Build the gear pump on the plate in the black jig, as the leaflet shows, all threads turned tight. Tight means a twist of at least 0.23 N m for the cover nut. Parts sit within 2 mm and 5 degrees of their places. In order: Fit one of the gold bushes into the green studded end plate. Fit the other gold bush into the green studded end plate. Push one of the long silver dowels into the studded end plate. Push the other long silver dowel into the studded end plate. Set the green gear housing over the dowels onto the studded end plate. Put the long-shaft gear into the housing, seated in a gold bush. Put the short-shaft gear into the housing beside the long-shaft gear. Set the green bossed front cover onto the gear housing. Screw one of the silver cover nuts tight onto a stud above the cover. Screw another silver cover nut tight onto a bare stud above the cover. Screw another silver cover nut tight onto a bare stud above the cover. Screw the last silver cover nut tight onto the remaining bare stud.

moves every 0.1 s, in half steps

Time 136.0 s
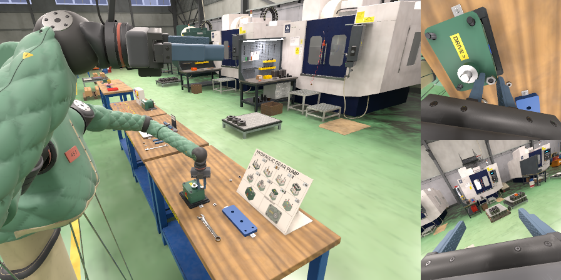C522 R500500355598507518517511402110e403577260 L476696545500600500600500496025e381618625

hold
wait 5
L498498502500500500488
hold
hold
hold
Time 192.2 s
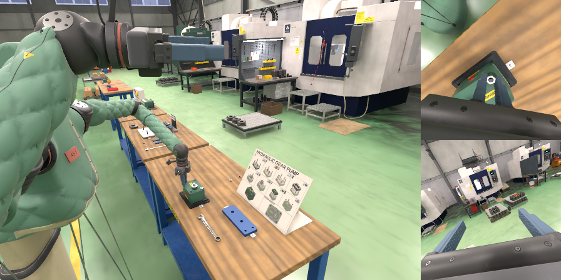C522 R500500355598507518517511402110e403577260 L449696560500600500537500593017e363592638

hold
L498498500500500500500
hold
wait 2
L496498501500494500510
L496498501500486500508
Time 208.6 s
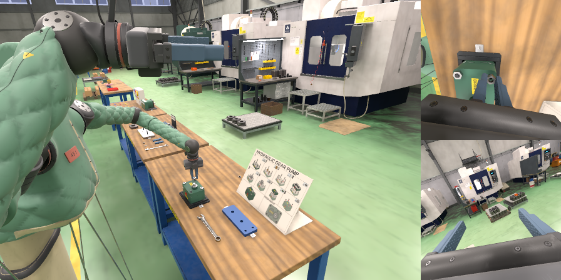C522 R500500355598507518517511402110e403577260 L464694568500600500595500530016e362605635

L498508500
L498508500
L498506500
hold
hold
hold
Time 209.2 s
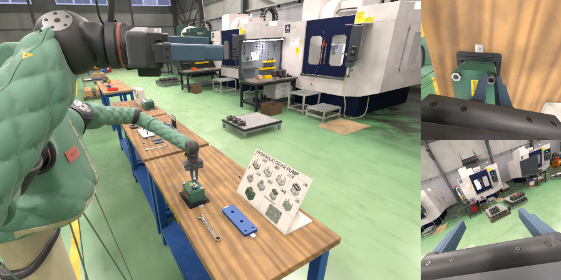C522 R500500355598507518517511402110e403577260 L464695568500600500595500530016e362606635

L498502500500530500500
L498502500500564500500
L498502500498592500500
L498502502498608500500e515490499
L498502502500616500500
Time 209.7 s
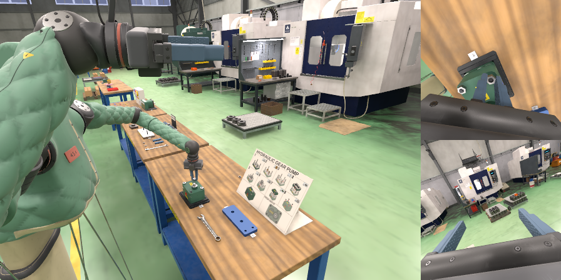C522 R500500355598507518517511402110e403577260 L464695568500600500596500472016e363604635

L498502502500616500500
L500502500500620500500
L500502500500618500500
L500502500500616500500e516492499
L500500500498618500500
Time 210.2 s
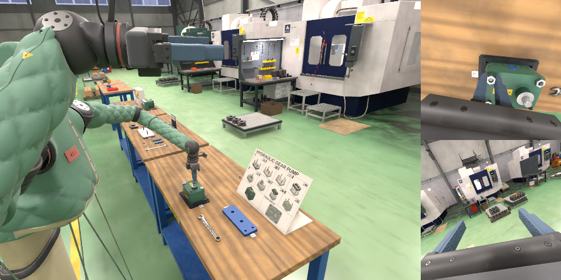C522 R500500355598507518517511402110e403577260 L464695568500600500525500403016e365602636

L500500500498618500500
L500500500500618500500
L500500500500618498500
L500500500498618498500
L500500500498618500500e515490499
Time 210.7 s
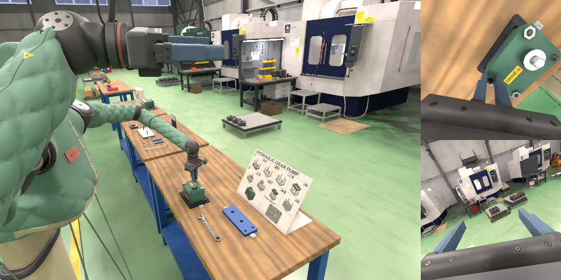C522 R500500355598507518517511402110e403577260 L464695568500600500429500430016e366600636

L500500500498620500500
L500500498498616500500
L500500498500618500500
L498500498500618498500
L498500498498618500500e515492499
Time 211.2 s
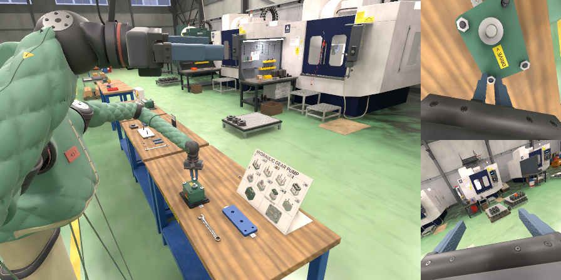C522 R500500355598507518517511402110e403577260 L464696568500600500404500528016e367597636

L498500500498616500500
L498500498498620500500
L498500498500618500500
L498500500500620500500
L498500500498618500500e517494495
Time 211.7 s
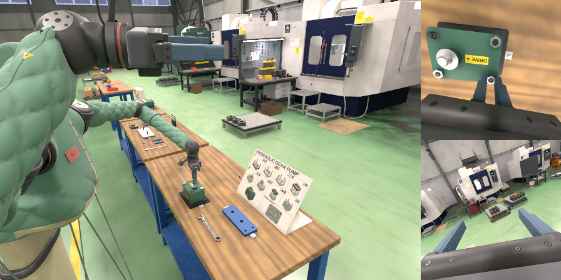C522 R500500355598507518517511402110e403577260 L464696568500600500475500597016e368595637

L498500500500612500500
L498500500500570500500
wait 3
L498498500
hold
hold
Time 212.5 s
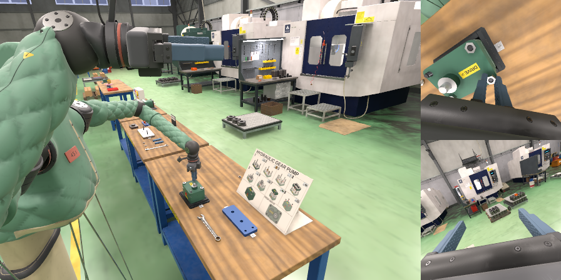C522 R500500355598507518517511402110e403577260 L464696568500600500527500596016e369594637

hold
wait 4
L498500500500496500510
L498500500500488500509
L498500500500462500500
L498500500500432500500
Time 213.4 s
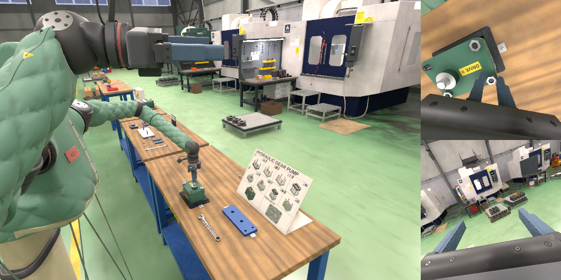C522 R500500355598507518517511402110e403577260 L464696568500600500515500599025e369594637

L498498500500408500500
L498498502500394500500
L498498502500390500500
L498498502500386498500e505508497
L498498500500386498500
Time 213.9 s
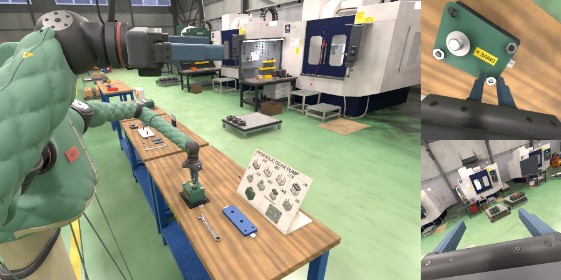C522 R500500355598507518517511402110e403577260 L464696568500600500424500565025e368596636

L498498500500386500500
L498498500500388500500
L498498502500388500500
L498498502500388500500e505510497
L498498502500386500500
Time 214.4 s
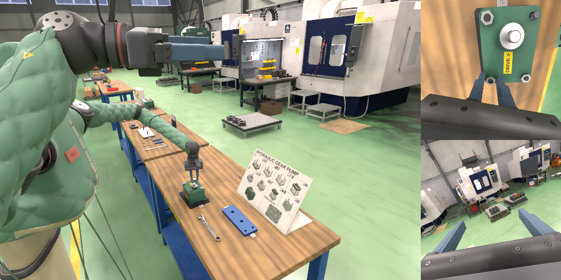C522 R500500355598507518517511402110e403577260 L464696568499600500405499470025e366599636

L498498500500386498500
L498498500500386500500
L498498500500388500500
L498498500500388500500e505510497
L498498502500388500500
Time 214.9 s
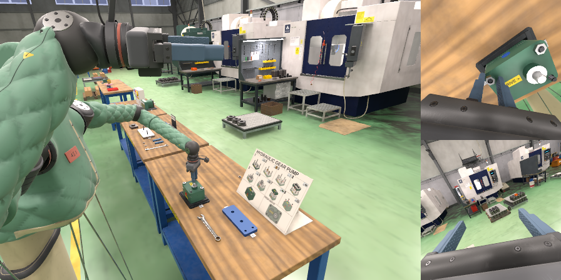C522 R500500355598507518517511402110e403577260 L464696568500600500475500403025e365601636

L498496502500386500500
L498498500500386500500
L498498500500386500500
L498498502500386500500e505512495
L498498502500388500500
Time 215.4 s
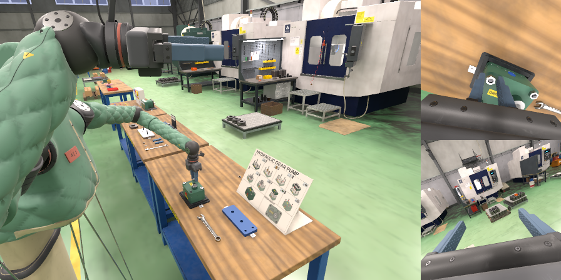C522 R500500355598507518517511402110e403577260 L464696568500600500569500428025e364604635

L498498500500386500500
L498498500500388500500
L498498500500386500500
L498498500500390500500e505514495
L498498500500424500500
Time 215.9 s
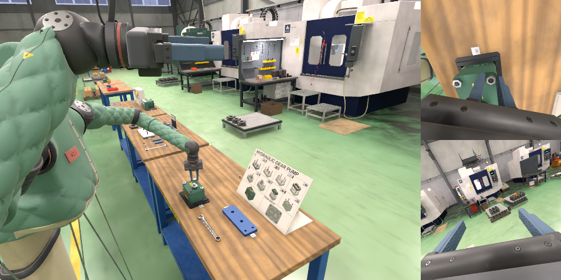C522 R500500355598507518517511402110e403577260 L464696568500600499598500518025e362607635

L498498502500468500500
hold
hold
L498496500500500500488
hold
hold
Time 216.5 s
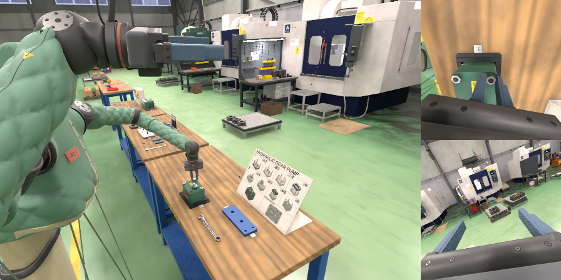C522 R500500355598507518517511402110e403577260 L464696568500600500597500524017e362607635

hold
L498498500500502500500
L498498500500526500500
L498496500500556500500
L500496500500586500500
L500496500500604500500
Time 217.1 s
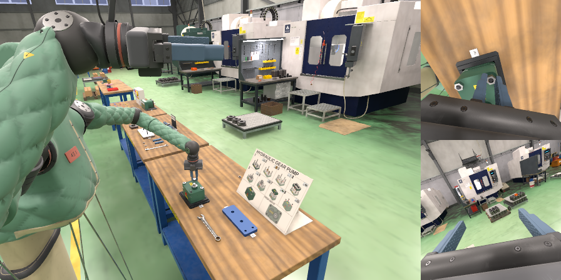C522 R500500355598507518517511402110e403577260 L464696568500600500599500488017e363606635

L500496500500612498500e515490499
L500496500500618498500
L500496500500618498500
L500496500500616500500
L500496500500616500500
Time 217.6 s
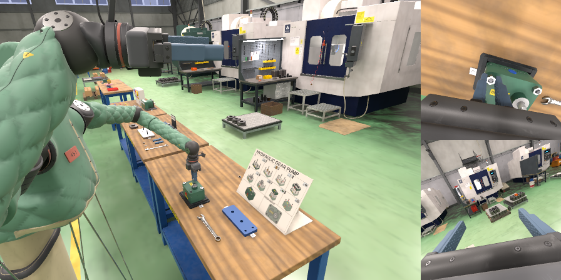C522 R500500355598507518517511402110e403577260 L464696568499600500542500409017e364603635

L500496500498618498500e515490499
L500496500498618498500
L500496500498618498500
L500496498500618500500
L500496498500618500500
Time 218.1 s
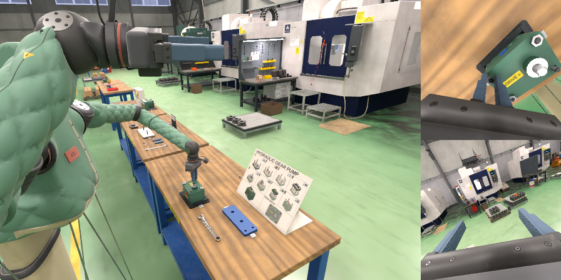C522 R500500355598507518517511402110e403577260 L464696568500600500442500419017e365601636

L500496498498618500500e515490499
L500496498498614500500
L500496498498616498500
L498496498498616498500
L498496498500616500500
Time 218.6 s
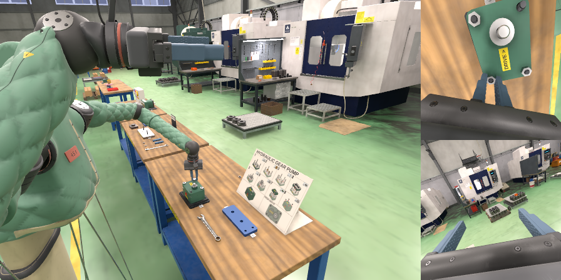C522 R500500355598507518517511402110e403577260 L464696568500600500400500509017e367598636

L498496498500618500500e517494497
L498496498498614500500
L498496498498616500500
L498496498500616500500
L498496498500616500500e517492497
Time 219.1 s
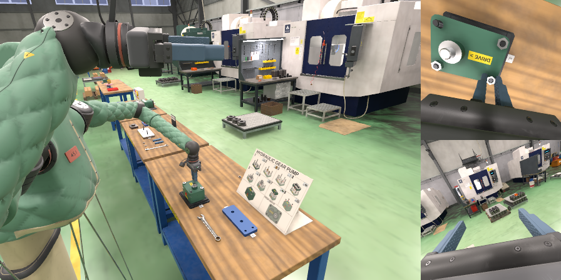C522 R500500355598507518517511402110e403577260 L464696568500600500459500591017e368596636

L498496498498616500500
L498496500498614500500
L498496500500580500500
L498496500500534500500
hold
